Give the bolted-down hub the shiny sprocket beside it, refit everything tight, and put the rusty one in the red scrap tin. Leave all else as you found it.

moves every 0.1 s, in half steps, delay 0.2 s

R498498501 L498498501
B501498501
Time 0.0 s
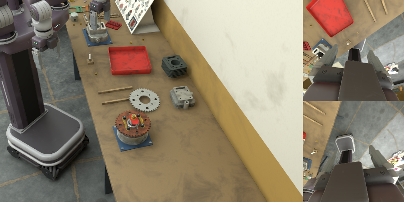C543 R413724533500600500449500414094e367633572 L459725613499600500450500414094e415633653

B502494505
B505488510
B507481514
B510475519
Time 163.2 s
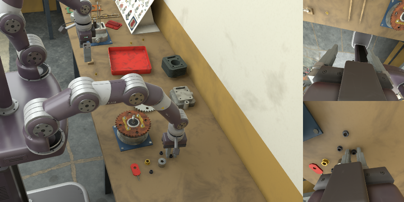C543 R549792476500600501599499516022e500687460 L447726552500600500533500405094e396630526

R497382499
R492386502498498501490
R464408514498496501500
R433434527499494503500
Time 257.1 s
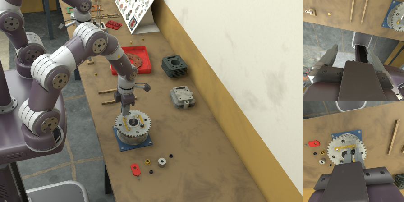C543 R495771507499600501465499594012e466657478 L447725555500600500532500405094e396630528

hold
hold
hold
hold
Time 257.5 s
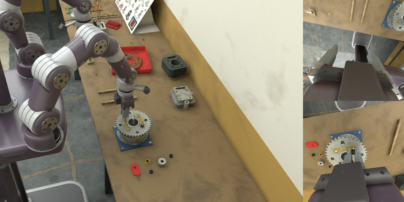C543 R495771507500600501465499594012e466657478 L447725555500600500532500405094e396630528

hold
R499500498
R501502497
R501506497
R499508498
R499508498
R499508498
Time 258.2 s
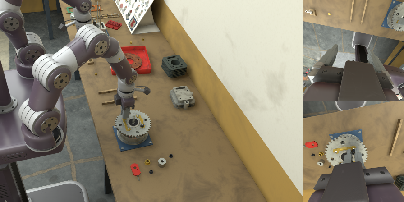C543 R495772507500600501465499594012e467658479 L447725555500600500532500405094e396630528

R499508498
R500508500
hold
R499504498
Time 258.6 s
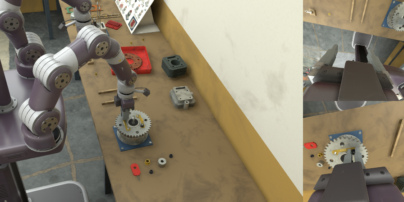C543 R495774507500600501465499594012e468660479 L447725555500600500532500405094e396630528

hold
hold
R499504498500524500500
R499502498500552500500
R499502498500580500500
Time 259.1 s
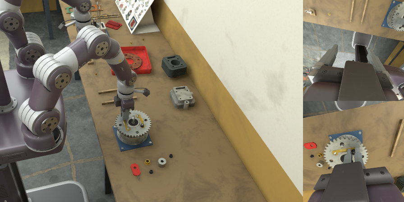C543 R495774507500600501468499595012e468660479 L447725555500600500532500405094e396630528

R499502498498600501500
R499502498498608501500
R499502498498610501500
R499502498500610500500
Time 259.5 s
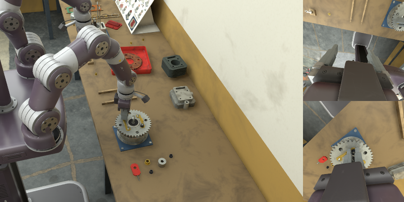C543 R495774507500600501540499592012e468660480 L447725555500600500532500405094e396630528

R499502498500610500500
R499502498499610503500
R499502498499610503500
R499502498500610500500
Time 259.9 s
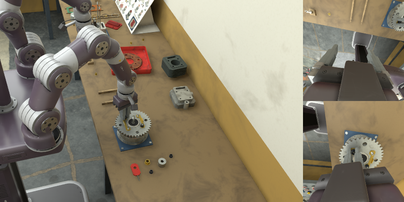C543 R495774507500600501591500542012e468660480 L447725555500600500532500405094e396630528

R499500498500610500500
R499500498499610503500
R499500498499610503500
R499500498500610500500
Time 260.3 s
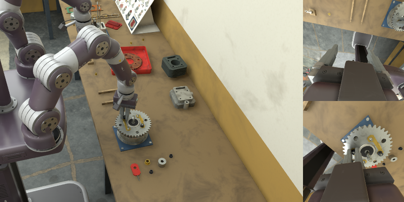C543 R495774507500600501592500461012e468660480 L447725555500600500532500405094e396630528

R499500498500610500500
R499500498501610502500
R497500499501608502500
R497500499500608500500
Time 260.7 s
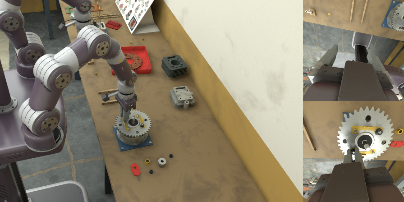C543 R495774507500600501533501406012e468659480 L447725555500600500532500405094e396630528

R497500499500610500500
R497500499501610502500
R497498499501608502500
R497498499501608502500
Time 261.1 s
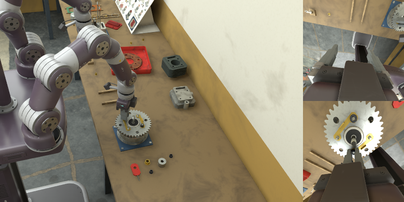C543 R495774507500600501452501412012e468659480 L447725555500600500532500405094e396630528

R497498499498610501500
R497498499498610501500
R497498499500604500500
R499498498500584500500
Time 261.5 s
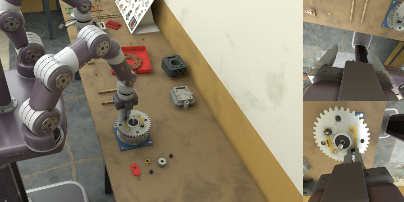C543 R495774507500600501403500476012e468659480 L447725555500600500532500405094e396630528

R499498498501560502510
R499498498500532500506
R499498498500510500500
hold
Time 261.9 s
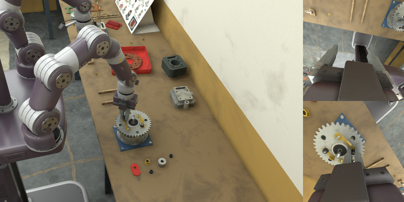C543 R495774507500600501406500533019e468659480 L447725555500600500532500405094e396630528

hold
R499492498
R499486498500494500500
R497488499500470500500
